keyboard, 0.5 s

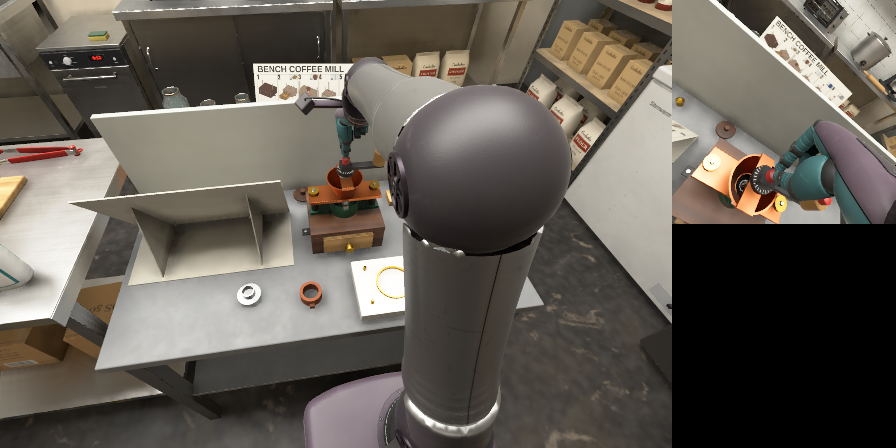R 21 448 591, 1 100 0, -15 0 99, 0, tips 15 42 124, 17 53 126, 6 43 68, -10 41 60, -21 40 55. Base. Head -9 50. Camera 1484, 0 77 64, 100 0 0

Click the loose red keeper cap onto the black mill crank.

> d1 f10 thumb 0 -1 0
